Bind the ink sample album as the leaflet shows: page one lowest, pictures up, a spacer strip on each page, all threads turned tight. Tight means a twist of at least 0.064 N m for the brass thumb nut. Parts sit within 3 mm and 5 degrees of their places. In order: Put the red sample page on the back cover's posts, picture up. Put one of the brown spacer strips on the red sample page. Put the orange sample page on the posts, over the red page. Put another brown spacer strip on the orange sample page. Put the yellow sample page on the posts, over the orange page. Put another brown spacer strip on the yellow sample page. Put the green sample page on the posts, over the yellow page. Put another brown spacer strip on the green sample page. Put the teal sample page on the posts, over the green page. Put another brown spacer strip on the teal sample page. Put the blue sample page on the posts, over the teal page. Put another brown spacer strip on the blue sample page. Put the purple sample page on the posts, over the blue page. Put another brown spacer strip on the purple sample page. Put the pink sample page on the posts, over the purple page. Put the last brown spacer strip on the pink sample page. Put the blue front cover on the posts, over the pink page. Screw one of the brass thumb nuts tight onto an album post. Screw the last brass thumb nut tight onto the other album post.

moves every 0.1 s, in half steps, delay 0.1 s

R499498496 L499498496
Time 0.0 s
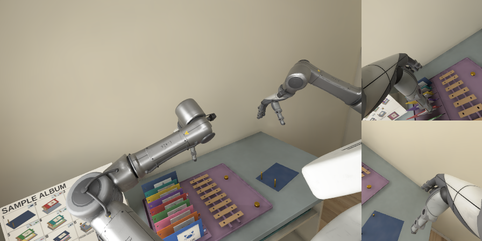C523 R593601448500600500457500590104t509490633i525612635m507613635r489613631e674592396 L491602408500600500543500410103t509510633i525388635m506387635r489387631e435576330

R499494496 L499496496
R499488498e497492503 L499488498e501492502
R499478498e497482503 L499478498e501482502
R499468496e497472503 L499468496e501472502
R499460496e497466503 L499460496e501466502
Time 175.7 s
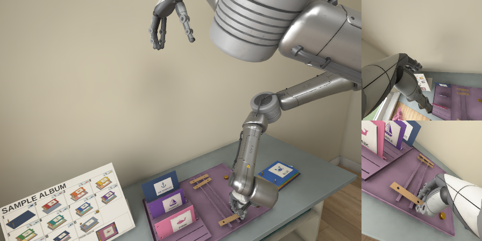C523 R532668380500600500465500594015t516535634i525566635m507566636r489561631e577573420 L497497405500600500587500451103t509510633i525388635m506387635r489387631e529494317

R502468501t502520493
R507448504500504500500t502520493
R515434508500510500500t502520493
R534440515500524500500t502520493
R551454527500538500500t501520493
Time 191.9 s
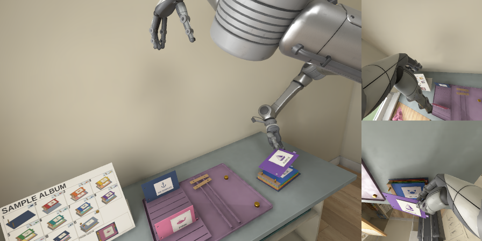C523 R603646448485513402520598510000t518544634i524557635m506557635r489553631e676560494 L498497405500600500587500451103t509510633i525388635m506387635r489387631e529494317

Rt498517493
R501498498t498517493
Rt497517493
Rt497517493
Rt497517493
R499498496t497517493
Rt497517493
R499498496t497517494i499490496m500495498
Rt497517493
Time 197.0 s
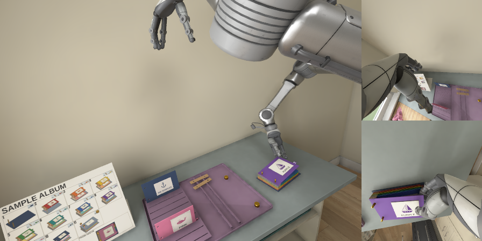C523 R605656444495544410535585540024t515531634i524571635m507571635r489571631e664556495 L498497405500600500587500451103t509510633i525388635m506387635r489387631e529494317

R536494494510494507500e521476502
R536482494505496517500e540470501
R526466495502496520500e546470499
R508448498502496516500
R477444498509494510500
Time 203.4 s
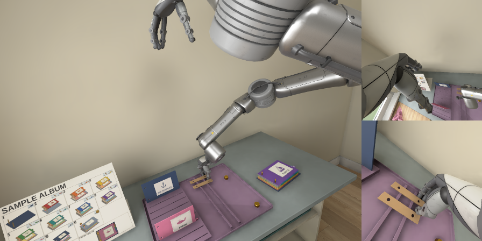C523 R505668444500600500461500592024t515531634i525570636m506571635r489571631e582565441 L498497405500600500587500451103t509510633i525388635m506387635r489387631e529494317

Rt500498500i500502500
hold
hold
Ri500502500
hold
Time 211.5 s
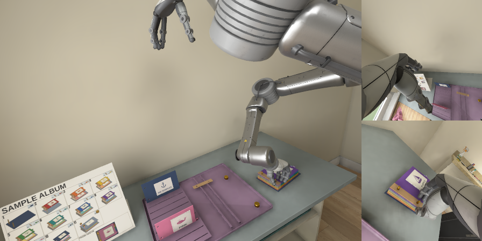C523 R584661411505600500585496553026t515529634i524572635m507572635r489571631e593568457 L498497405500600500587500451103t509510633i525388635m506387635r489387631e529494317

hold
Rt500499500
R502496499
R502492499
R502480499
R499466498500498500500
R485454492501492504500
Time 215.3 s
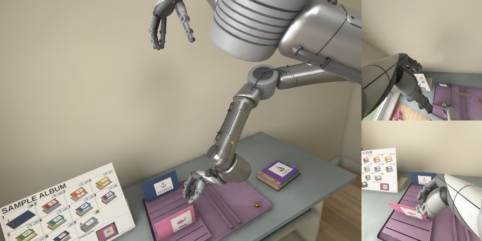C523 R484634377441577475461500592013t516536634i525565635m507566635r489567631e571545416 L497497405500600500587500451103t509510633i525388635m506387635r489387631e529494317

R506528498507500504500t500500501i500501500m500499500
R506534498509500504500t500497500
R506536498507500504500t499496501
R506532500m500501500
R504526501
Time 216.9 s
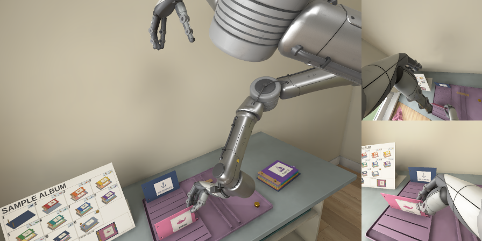C523 R485647377438576480461493592003t517541634i525560636m507560635r489562631e571555410 L497497405500600500587500451103t509510633i525388635m506387635r489387631e529494317

Rt500501500i500498500m500499500r500495500
Rt501508497i499496498m499498498r500494500
Rt502515494i498492496m499496497
Rt502520492i498490495m499494497
Rt502518492
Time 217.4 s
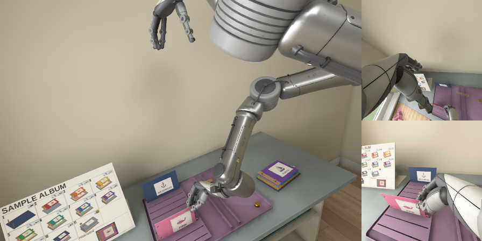C523 R485647377438576480461493592000t517544634i525557635m506558635r489554631e571555410 L497497405500600500587500451103t509510633i525388635m506387635r489387631e529494317

Rt501518493i497489496r500499500
R504494501t501517493
R504488501t501517493m500493497
R502472499t501517493
R502450499t501517493m500494497
R502424501t501518493e500450523
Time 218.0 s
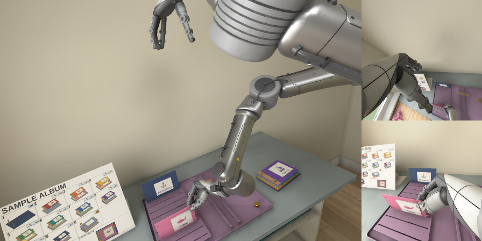C523 R485644377438576480461493592000t518544634i524557636m506558635r489553631e571553411 L497497405500600500587500451103t509510633i525388635m506387635r489387631e529494317

R502400501t501518493i499489495e501436527
R507392504t501517493
R515394508497500497500t500517493
R533416520490500493500t500517493
R558454535480500487500t500517493
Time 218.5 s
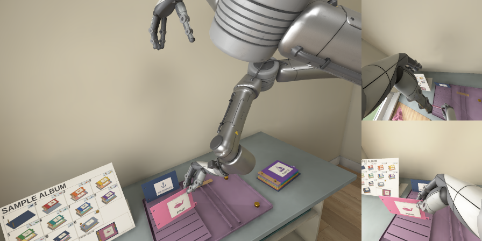C523 R486620378439576479461493592000t518544634i525557635m506558635r489552631e572535418 L497497405500600500587500451103t509510633i525388635m506387635r489387631e529494317

R581488552472502483500t500517493
R597510564465502479500t500517493
R607522569462502476500t500517493
R610526571462502476500t500517493
R611528568462502476500t500517493
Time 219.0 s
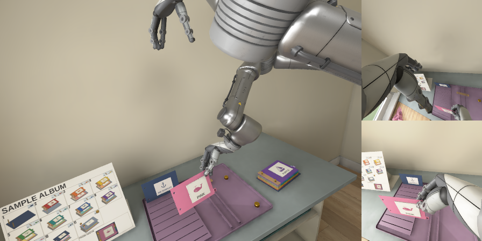C523 R507617390451578461464523590000t518544634i525557635m506558635r489552631e583527445 L497497405500600500587500451103t509510633i525388635m506387635r489387631e529494317

R611528568461502474500t500517493e592512611
R611528568461502474500t500517493
R611528568462502476500t500517493
R610530566462500476500t500517493
R610530566462500476500t500517493
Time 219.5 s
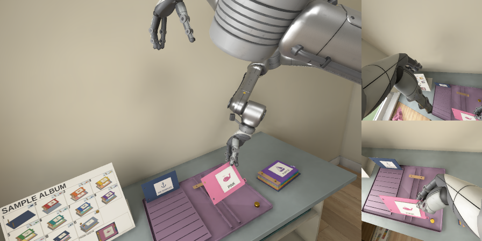C523 R536624408466569437475558578000t518544634i525557635m506558635r489552631e608531475 L498497405500600500587500451103t509510633i525388635m506387635r489387631e529494317

R611530568462502476500t500517493
R610530566462502476500t500517493
R610532566460502476500t499517493
R610532566460502478500t499517493
R608530565462502477500t499517493
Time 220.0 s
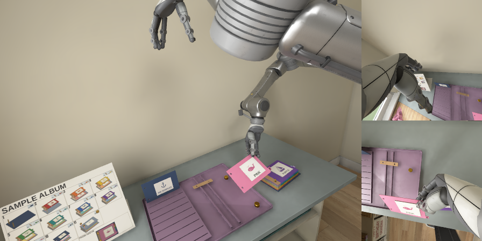C523 R565631425478551417493584554000t518544634i525557635m506558635r489552631e642542492 L498497405500600500587500451103t509510633i525388635m506387635r489387631e529494317

R602530560463502479500t499517493
R594528552465502481500t499517493e578534503
R584526547470500484500t499517493
R572524540475500484500t499517493
R559522533480502487500t499517493
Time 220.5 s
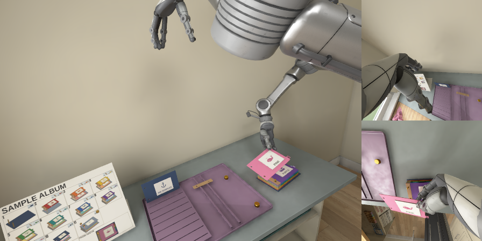C523 R590638441484528405511596526000t518544634i525557635m506558635r489552631e668551496 L498497405500600500587500451103t509510633i525388635m506387635r489387631e529494317

R547522526485502490500t499517493
R538522518488500493500t499517493
R526520511490500495500t499517493
R514518504t499517493
R506514500t499517493
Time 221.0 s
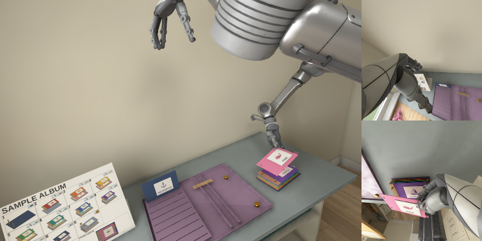C523 R602643448485515402520597512000t518544634i525557635m506558635r489552631e674556495 L498497405500600500587500451103t509510633i525388635m506387635r489387631e529494317

R504508499t499517493
R501502498t499517493
Rt499517493
Rt499517493
Rt498517493
Rt498517493
Rt498517493
Rt498517493
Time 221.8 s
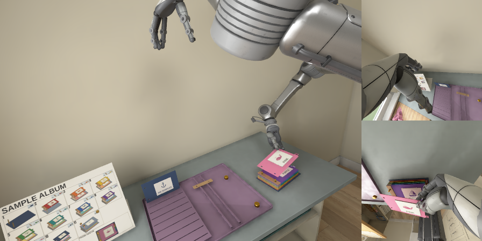C523 R602646448485515402520597512000t518544634i525557635m506558635r489552631e674558495 L498497405500600500587500451103t509510633i525388635m506387635r489387631e529494317

R499498496t498517493
Rt498517493
Rt498517493
Rt498517493
Rt498517493
Rt498517493
R501504496501500498500t498517493
R502512493503500497500t498517493
R504518493503500497500t498517493
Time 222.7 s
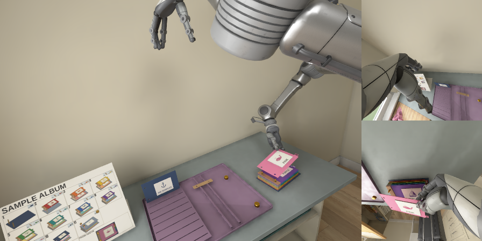C523 R602647448485516402521597512000t518544634i525557635m506558635r489552631e673558495 L498497405500600500587500451103t509510633i525388635m506387635r489387631e529494317

R505520495503502497500t498517493
R503518497t498517493
R501514498t498517493
R501514498t498517493
R501514496t497517493
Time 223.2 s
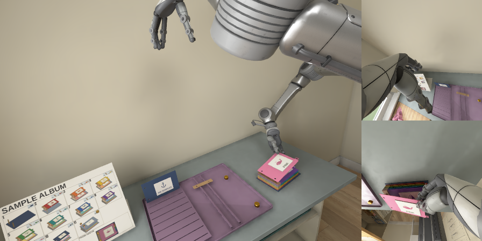C523 R603652447485517403523596514000t518544634i525557635m506558635r489552631e672560495 L498497405500600500587500451103t509510633i525388635m506387635r489387631e529494317

R501510496t497517493
R501506498t497517493
Rt497517493
Rt497517493
Rt497517493
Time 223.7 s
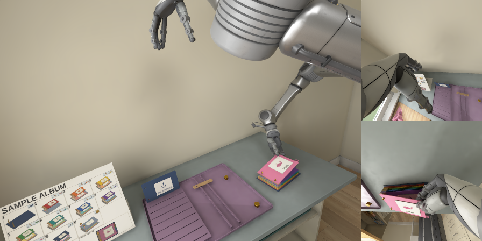C523 R603654447485517403523596514000t518544634i525557635m506558635r489552631e672562494 L498497405500600500587500451103t509510633i525388635m506387635r489387631e529494317

Rt497517493
Rt497517493
Rt498513495i498492497m500495498
Rt499504498i499497499m500498499
Rt500499500i500501500m500501500
Rr500501500
Ri500501500m500501500r500502500
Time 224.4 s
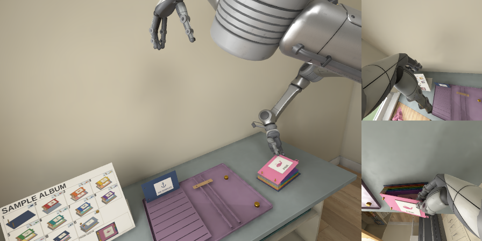C523 R603654447485518403523596514000t517542634i525558635m507558635r489552631e672562494 L498497405500600500587500451103t509510633i525388635m506387635r489387631e529494317

Rt500499500i500501500m500501500r500502500
Rt500497500i500503500m500503500r500504500
Rt499493500i500507500m500507500r500509500
Rt498490500i500510500m500509500r500511500
Ri500509500m500508500r500514500
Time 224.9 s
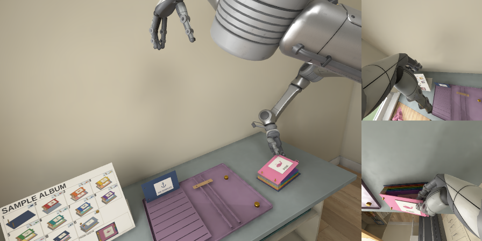C523 R603654447485518403523596514007t517539634i525562635m507563635r489558631e672562494 L498497405500600500587500451103t509510633i525388635m506387635r489387631e529494317

Rt499495500
hold
hold
hold
R501498496503498497500
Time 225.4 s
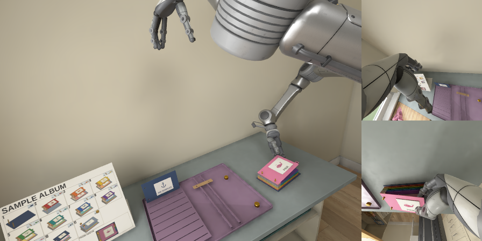C523 R603654447485518403523596514024t515531634i525571635m507571635r489572631e672562494 L498497405500600500587500451103t509510633i525388635m506387635r489387631e529494317

R500496492507498494500e482486503
R499496490512498492500
R497496488520496488500
R497496488523494485500
R499494488526494482500
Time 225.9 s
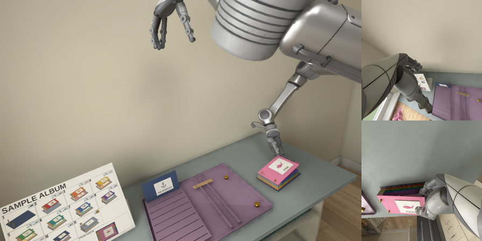C523 R603654446488529405529592525024t515530634i525571635m507571635r489572631e668558495 L498497405500600500587500451103t509510633i525388635m506387635r489387631e529494317

R504496486528494482500
R513496488525492485500
R524496491521492488500
R533496491516494499500
R537494491510494512500
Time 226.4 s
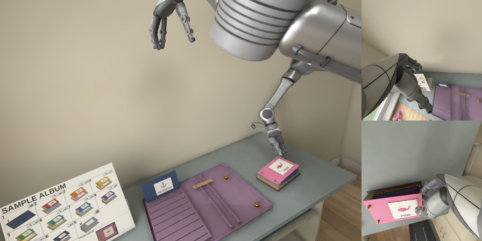C523 R606655444498550413538581545024t515530634i525571635m507571635r489572631e660551495 L498497405500600500587500451103t509510633i525388635m506387635r489387631e529494317

R536480494501496518500
R526462497498496521500
R499446496501494518500
R467442495510492512500e494464500
R429458491519488507500e438474501
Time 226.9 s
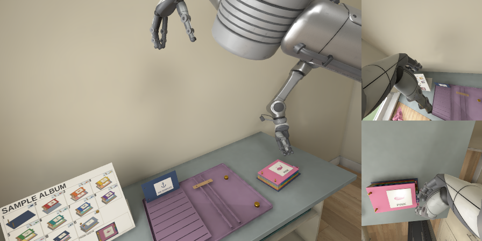C523 R611646443494552415522584549024t515530634i525571635m507571635r489572631e672544495 L498497405500600500587500451103t509510633i525388635m506387635r489387631e529494317

R397480488529484506500
R379496485533482507500
R373502484535480507500
R372504482538480508500
R372504482540482507500e349492454
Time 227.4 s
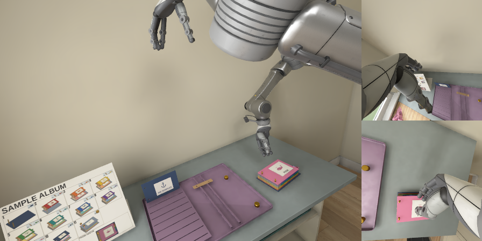C523 R582644441502572431507569572024t515530634i525571635m507571635r489572631e646540493 L497497405500600500587500451103t509510633i525388635m506387635r489387631e529494317

R372504482540482507500e352492440
R372504482538480508500e364498433
R372506480538480510500e372502422
R374506482540480509500
R374506482540480509500
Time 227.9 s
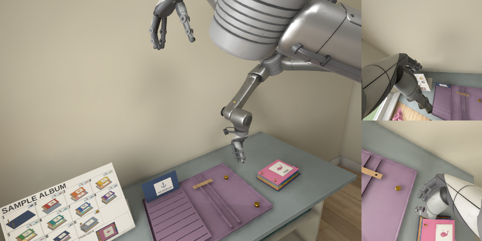C523 R548647438505591459488541590024t515530634i525571635m507571635r489572631e610539477 L498497405500600500587500451103t509510633i525388635m506387635r489387631e529494317

R374506482538480510500
R377510483538482510500
R383512483536482510500
R404524486529484508500
R431536491523488506500
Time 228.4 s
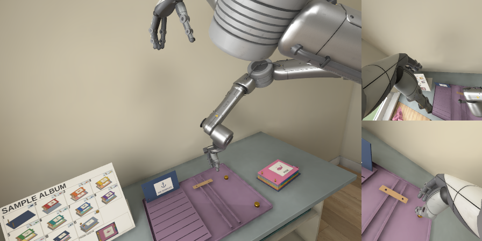C523 R516650434503600491469509595024t515530634i525571635m507571635r489572631e585544451 L497497405500600500587500451103t509510633i525388635m506387635r489387631e529494317

R463538496514494506500
R489530497
R502518499
hold
hold
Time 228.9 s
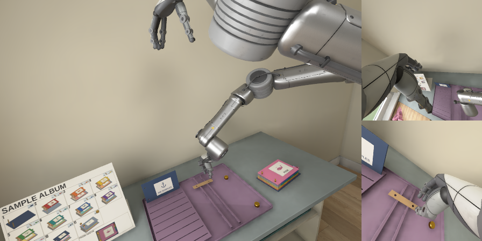C523 R508657434500600500466501594024t515530634i525571635m507571635r489572631e579553440 L498497405500600500587500451103t509510633i525388635m506387635r489387631e529494317

hold
hold
hold
R504498501
R505498503
hold
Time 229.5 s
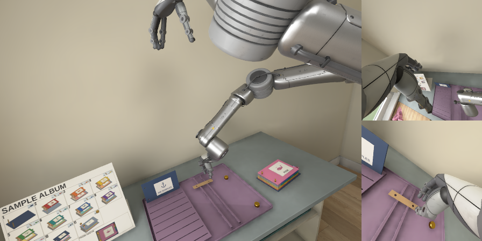C523 R508657434500600500466500594024t515530634i525571635m507571635r489572631e579553440 L497497405500600500587500451103t509510633i525388635m506387635r489387631e529494317

hold
hold
R502508499
R504520501502500499500
R504532501
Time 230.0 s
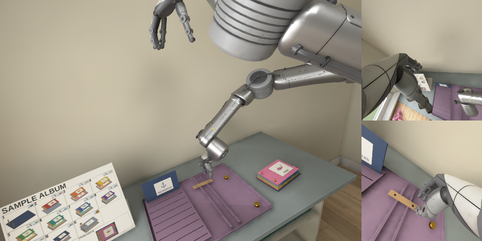C523 R508659434500600500466500594024t515530634i525571635m507571635r489572631e579553440 L498497405500600500587500451103t509510633i525388635m506387635r489387631e529494317

R505538503
R505536503
R502528501
R504520499
R502510499
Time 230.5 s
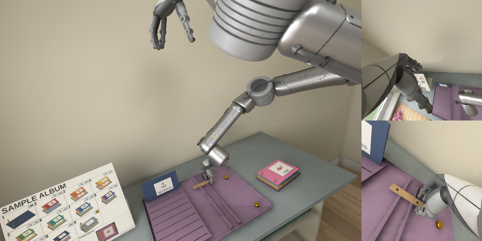C523 R509668435501600500466500594024t515530634i525571635m507571635r489572631e579561437 L497497405500600500587500451103t509510633i525388635m506387635r489387631e529494317

hold
hold
hold
Ri499500500
hold
hold
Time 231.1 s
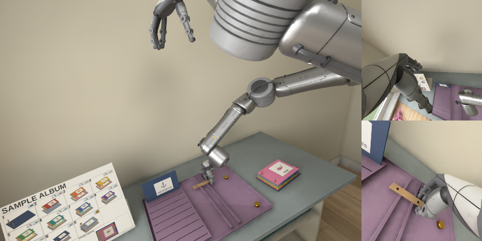C523 R509669435500600500466500594024t515530634i525571635m507571635r489572631e579562437 L498497405500600500587500451103t509510633i525388635m506387635r489387631e529494317

R504502499
Rt500500501
Rt500501500i500498500m500497500r500498500
R504500501t501504500i500496500m500495500r500496500
Rt501505500i501496500m500495500r500496500
